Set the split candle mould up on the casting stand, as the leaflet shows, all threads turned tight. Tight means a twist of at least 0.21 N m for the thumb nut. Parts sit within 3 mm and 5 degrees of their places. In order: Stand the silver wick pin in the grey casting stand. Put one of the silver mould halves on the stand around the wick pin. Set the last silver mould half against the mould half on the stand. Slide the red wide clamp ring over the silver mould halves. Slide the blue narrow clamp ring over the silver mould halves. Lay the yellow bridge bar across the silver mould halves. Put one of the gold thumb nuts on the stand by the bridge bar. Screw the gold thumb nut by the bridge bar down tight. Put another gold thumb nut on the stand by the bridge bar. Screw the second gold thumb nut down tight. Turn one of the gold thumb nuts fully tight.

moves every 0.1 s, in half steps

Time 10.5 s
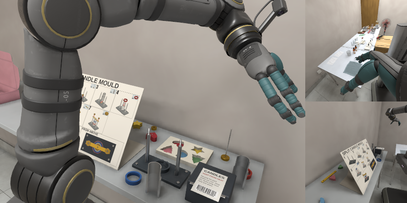C521 R558527334571566473455512411081t513490603i518589604m503590605e469500329

R501500502
R500508514500496500500t500506501i500494501m500494500
R502520533499490498500t500511501i500489501m500488500
R501538560498480497500t500511501i500488501m500488500
R500554583497472495500t500512500i500489500m500488500
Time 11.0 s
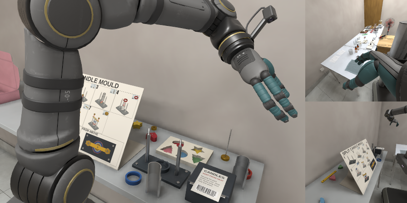C521 R558531341573564478462512408065t513500605i518577606m503578605e469500330

R500566600497466492500t500511500i500489500m500488500
R499570609497462492500t500512500i500489500m500488500
R500572610497462492500t500512500i500489500m500488500
R500572610497462492500t500511500i500488500m500488500
R502572609498462494500t500510500i500494500m500495500
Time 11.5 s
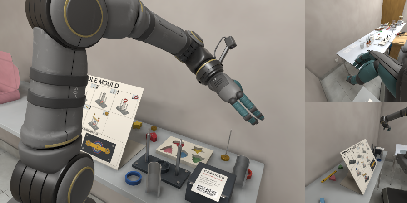C521 R558546364580559497489510401030t513517605i518560606m503560605e470501335

R501572612498460494500t500503500i500495500m500495500
R502572609497460492500t500504500
R503572611497462492500t500503499i500495499m500497499
R504572610497462492500t501510498i500492498m500496499
R506572609497462495500t500501500i500500499m500499500
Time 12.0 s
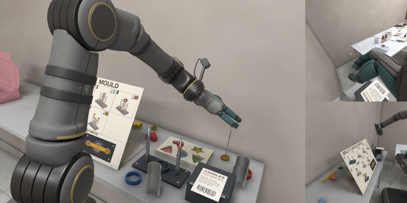C521 R559562389581555519518508402016t513525604i518553604m504555605e472503347

R506572609495462493500i500503500m500501500
R509572609497462492500i500504501
R512574610497460492500m500501500
R515574607498460494500t500499500
R520572604497462492500
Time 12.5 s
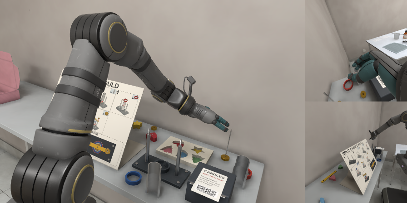C521 R561578413575552540545503411022t513523604i518556605m503557605e475511362

R527570601497462492500
R533562587498468494500
R538550567499476496500
R531532540500486497500
R520516518499492498500
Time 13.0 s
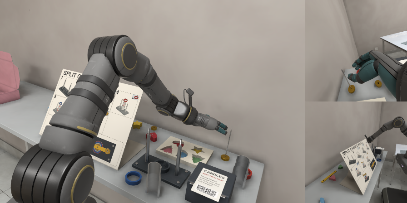C521 R567590429569550553561500421022t513522604i518556605m503557605e480522373

hold
hold
R502498499
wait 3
R503498500
hold
hold
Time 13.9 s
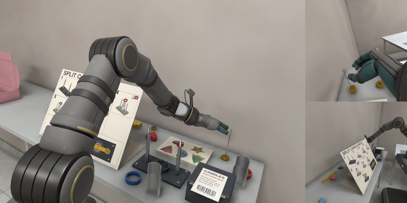C521 R568589429568550553562500421022t513522604i518556605m503557605e481522374

hold
R514504502
R528510505502500499500
R537516508
R540520511
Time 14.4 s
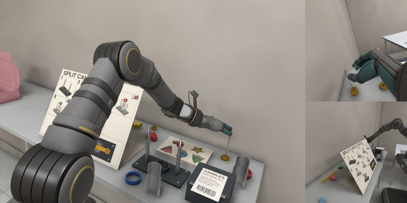C521 R572591430568550553562500421022t513522604i518556605m503557605e482525375

R540524518
R539526524
R535522522
R527518520
R517510510
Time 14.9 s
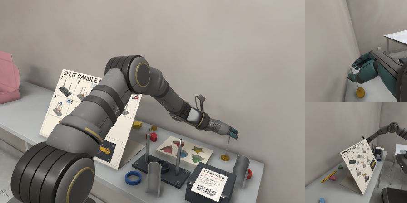C521 R580596435568550554562500421022t513522604i518556605m503557605e488533379

hold
R503500500
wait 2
Rt500503500i500497500m500498500
Rt500505500i500495500m500496500
Ri500495500m500496500
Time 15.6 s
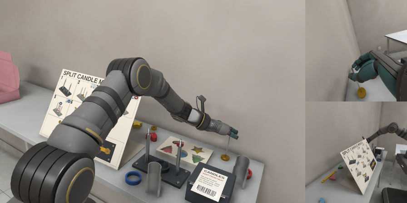C521 R580597435568550554562500421016t513525604i518553605m503554605e488534379

Rt500505500i500495500m500496500
Rt500504500i500495500m500496500
Rt500504500i500495500m500496500
Rt500504500i500495500m500495500
Rt500504500i500494500m500495500
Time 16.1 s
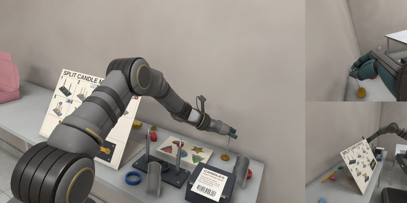C521 R580597435568550554562500421004t513531605i518546606m504548605e488534379

Rt500505500i500495500m500495500
Rm500495500
Rt500503499m500500499
Rt500505498i499495498
Rm500501499
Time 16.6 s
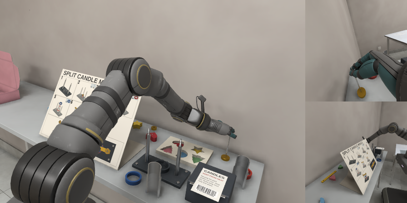C521 R580597435568550554562500421000t513532605i518544606m503545604e488534379

hold
Ri500497499
hold
hold
R500490500
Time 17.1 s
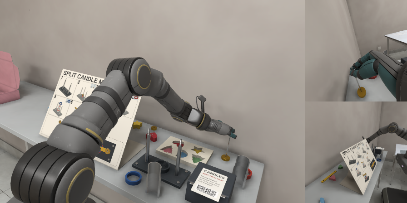C521 R580597435568550554562500421000t513533605i518544606m503546604e488534379

R500480500
R500470500
R500468500
R500476500
hold
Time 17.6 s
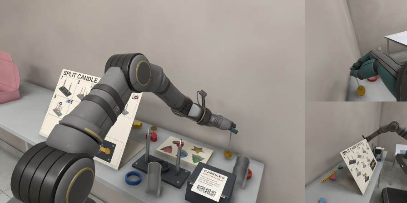C521 R580591435568550554562500421000t512533604i518544606m503546605e488531377

hold
hold
R500498500
hold
R489496495
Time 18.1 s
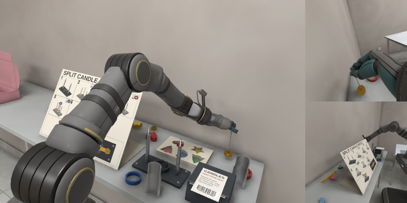C521 R580591435568550554562500421000t512533604i518544606m503546605e488531377

R467490489
R439480480500498500500
R409472472t502504499m500498500
R390468463500496500500
R381466460500496500500
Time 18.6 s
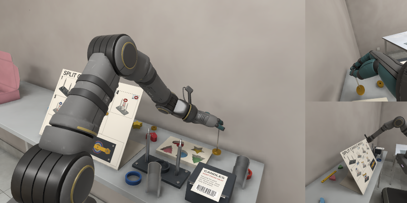C521 R564586430567549555563500423000t513533605i518544606m503545605e480521373

R378466459500496500500
R377468458500496500500
R377470458
R377472458498496501500
R375476459
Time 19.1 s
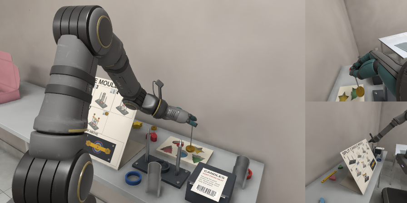C521 R537580421565549557566500425000t513532605i518544606m503545605e469508359

R373482460498496501500
R382498461
R394522465500496500500
R420544474
R454558486
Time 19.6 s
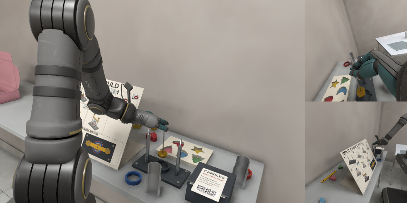C521 R514583413564549559568500427000t513532605i518544606m503545605e463504351

R484552494
R499532498
hold
R500502500
hold
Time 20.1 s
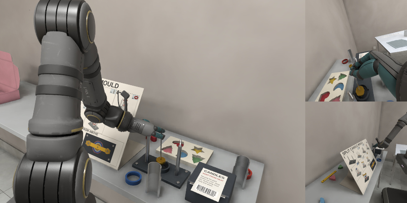C521 R513588413564549559568500427000t513532605i518544606m503545605e462506355

hold
R505504494
R506508488
R506516488
R504520495
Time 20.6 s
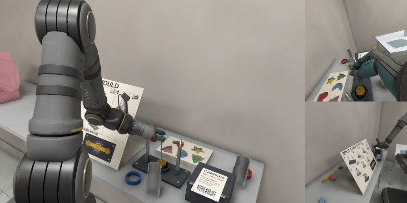C521 R513590411564549559568500427000t513532605i518544606m503545605e462506356

R503516498
hold
R502502499
R500500500
hold
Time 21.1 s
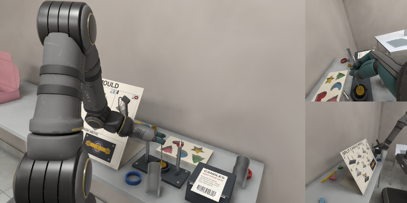C521 R513592411564550559568500427000t513532605i518544606m503545605e462507357

hold
hold
R501500502
hold
hold
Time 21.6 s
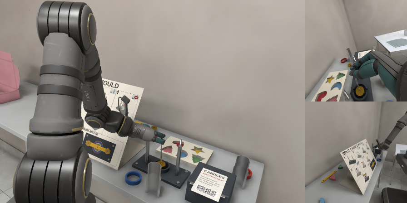C521 R513592411564550559568500427000t513532605i518544606m503545605e462507357

hold
R502506499
R503512498
R503512498
hold
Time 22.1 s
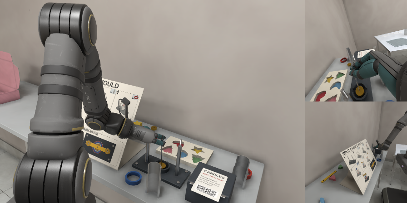C521 R513593411564549559568500427000t513532605i518544606m503545605e462508359

hold
Rt499504499m500499499
hold
Rt500503499i500498499
R504500502t500501500i500499500m500500501
Rt500499500i500501500m500501501
R506500505t500498500i500501500m500502500
R506500505t500498500i500504501m500502500
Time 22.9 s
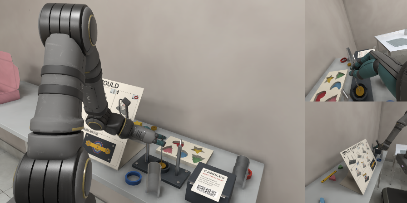C521 R514594411564550559568500427002t513531605i518544606m503545605e462508359

R509498506t500498500i500504500m500503500
R509498506t500495499i500509499m500506500
Rt500493500i500510499m500508500
R504500502m500507500
Ri500505500
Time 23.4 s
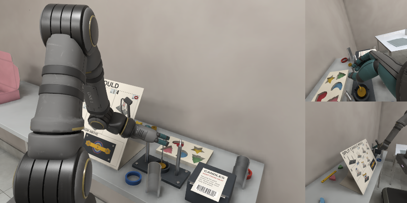C521 R515593412564550559568500427017t513524605i518555606m503554605e463508359

Rt500499500
hold
R499498498
R491492491
R483486483t500501500i500499500
R473478473494496499500i500498500m500499500
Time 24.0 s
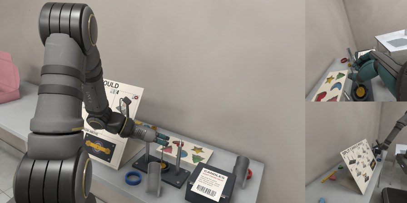C521 R514592411564549559568500427020t513524605i518556605m503555605e462507358

R471474466489490498500
R484468467480482497500
R502466472475474496500
R525470480469470495500
R538474485468470493500
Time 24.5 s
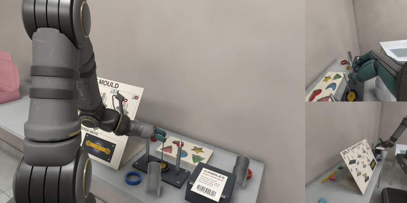C521 R511586405557557560577489438017t513524605i518554605m503554605e463502345

R546480492467470494500
R548482495467468494500
R550484498467468494500
R552486500468468493500
R551486503468468493500
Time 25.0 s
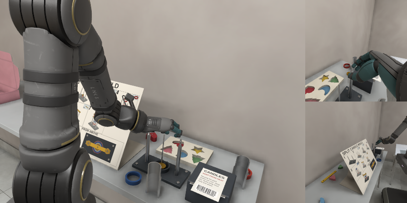C521 R521583404546569556588472463017t513524605i518554605m503554605e465500335

R551488503468468493500
R550488501467468494500
R551490503468468493500
R551490503468468493500
R552490505468468493500
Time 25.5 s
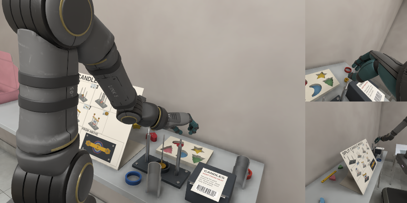C521 R532581404536580548592462493017t513524605i518554605m503554605e466500331

R552490505467470494500
R551492506467470494500
R551492506467468494500
R550494504468468493500
R550494504468468493500
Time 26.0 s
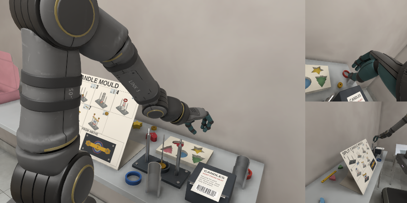C521 R542579404530589534588460525017t513524605i518554605m503554605e468500331

R551494506468468493500
R551494506468468493500
R551496506468468496500
R549498507467468494500
R549498507467468494500
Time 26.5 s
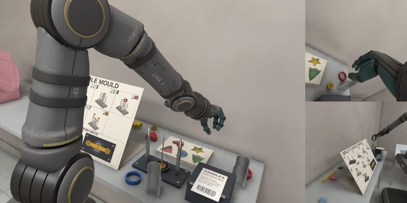C521 R553579405528594519577466554017t513524605i518554605m503554605e471501337

R548500505468468493500
R550502504468470493500
R550504504469470495500e550512508
R548506505468468493500
R548510502468468493500
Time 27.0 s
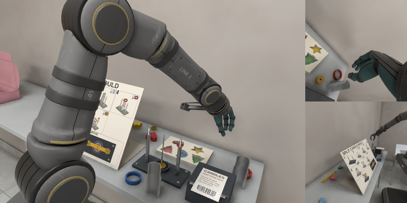C521 R564580405530595502560479577017t513524605i518554605m503554605e480503341

R546514502468468493500
R541522503469470495500
R536528502469472495500
R529532499475476496500
R520532498483484497500
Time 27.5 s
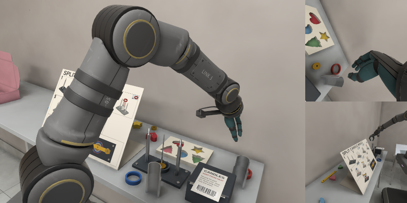C521 R572584405535593488541497591017t513524605i518554605m503554605e490508344

R510522497492492499500
hold
R502502499
hold
hold
R506514498
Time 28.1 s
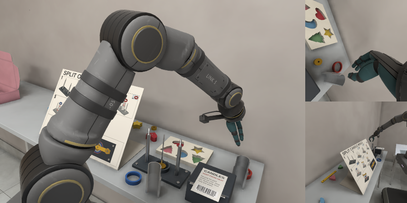C521 R574587404536592485537500593017t513524605i518554605m503554605e492509345

R512530496
R519546492500498500500
R521552492
R519548492
R515540494
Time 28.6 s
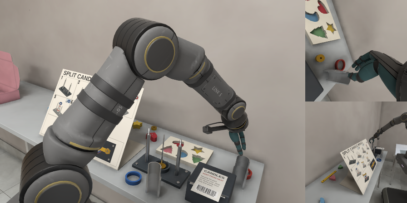C521 R577596403536592486537500593017t513524605i518554605m503554605e498512345

R512532496
R510524497
R506516498
hold
hold
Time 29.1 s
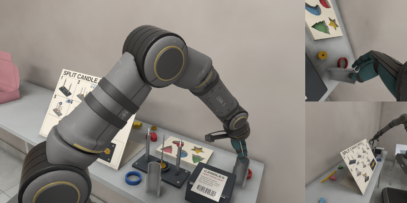C521 R579601402536592486536500593017t513524605i518554605m503554605e501515345

hold
Rt500504500i500497500m500498500
Rt500506500i500495500m500496500
Ri500495500m500496500
Rt499506500i500494500m500495500
Rt499506500i500494500m500495500
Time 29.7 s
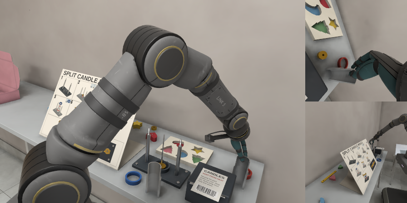C521 R579601402536592486536500593007t513530605i518549606m503550605e501515345

Rt500506500i500494500m500495500
Rt500505499i500495499m500495500
Rt500501499i500499499m500495500
Rt500505499i499496499m500500499
Rt501510497i499494498m500500499
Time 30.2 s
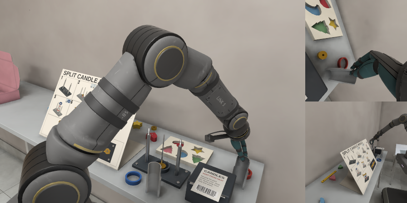C521 R579601402536592486536500593000t512533605i518545606m503544605e501515345

Rt502515495i499491497m500499499
Rt502515494i499490496m500497498
R501498502m501496498
R501490502t502513495
R501478502
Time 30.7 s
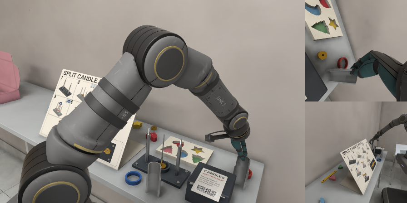C521 R579601402536592486536500593000t512535605i517544606m504545605e501515345

R500470500
R500468500
R500478500
R500486500
hold
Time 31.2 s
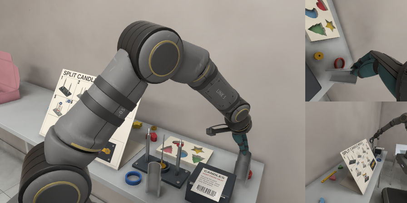C521 R579595402536592486536500593000t512535605i517544606m504545605e499513344

hold
hold
R480486507
R458470513500498500500
R428448519502494499500
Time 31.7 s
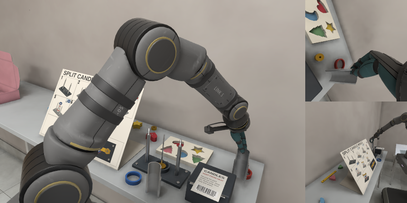C521 R577593403536592486536500593000t512535605i517544606m504545605e497511344

R410434522503492500500
R398426526503492500500
R394422527501492502500
R392422528501492502500
R392422528501492502500
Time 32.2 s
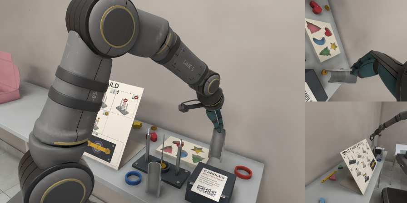C521 R555578408537592490531498595000t512535605i517544606m504545605e479503339

R390424529504492502500
R390426529504492502500
R388430528503492500500
R388436528501492502500
R386456530501492502500
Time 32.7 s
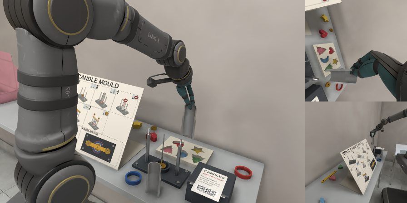C521 R531562415538593494525496597000t512535605i517544606m504545605e465500330

R395484528501492502500
R425534519501494502500
R463576509
R490604503t503513495
R501612502
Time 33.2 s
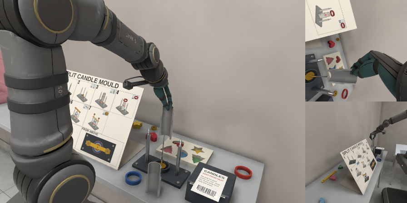C521 R517570418537593496521495598000t512535605i517544606m504545605e462500329

R500604500
R499596498
R498582497
R497570495
R498546497
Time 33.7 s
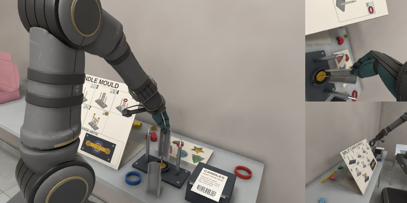C521 R516590418537593496521496598000t512535605i517544606m504545605e469500336

R499524498
hold
hold
hold
R502500499502498499500
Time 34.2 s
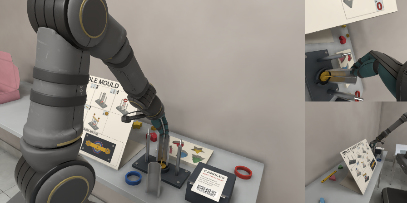C521 R516593417537593496521495598000t512535605i517544606m504545605e470501338

R502502499504496499500
R499506498
R500508500503496500500
R500510500500498500500
R501510502
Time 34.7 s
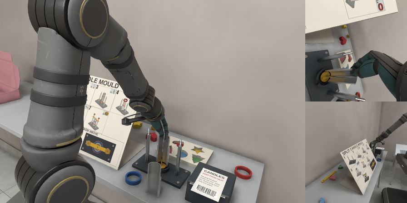C521 R516595417537593499519493598000t512535605i517544606m504545605e471501338

hold
R501504502
hold
hold
hold
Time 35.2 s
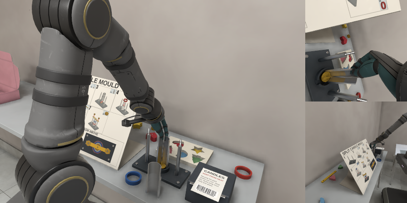C521 R516596417537593499519494598000t512535605i517544606m504545605e471501338

R502506499
R502512499
R502512499
hold
hold
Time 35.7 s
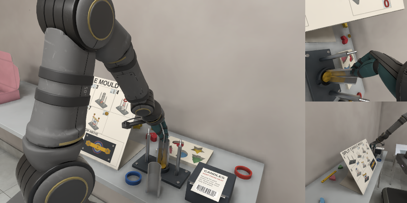C521 R516597417537593499519494598000t512535605i517544606m504545605e472501339

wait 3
Rt502507498i500495498m500498499
R501500502t501500500i500499500m500499500
Rt500499500i500501500m500501500
Rt500499500i500502500m500502500
Rt500498500i500502500m500503500
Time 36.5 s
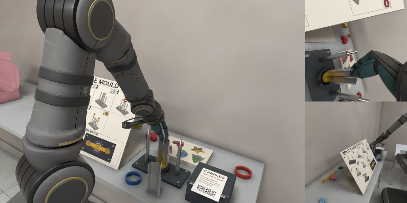C521 R516597417537593499519494598000t512533605i518545606m504546605e472501339

Rt500498500i500506501m500503500
Rt500497499i500507499
Rt500497499i500509499m500500499
Rt500498500i500504499m500499500
Ri500501500
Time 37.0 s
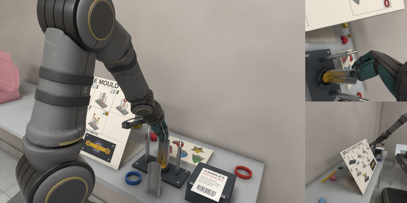C521 R516597417537593499519494598008t512530604i517552605m504549604e472501339

R501500502
hold
hold
R501498502
hold
hold
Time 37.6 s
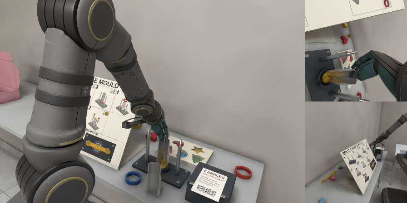C521 R516597418537593499519494598007t512529605i517550606m504548605e472501339

R501500502
hold
R498494501
R493480500
R486462500500504500500t500495500i500505500m500505500
R481448501500508500500i500504500m500506501
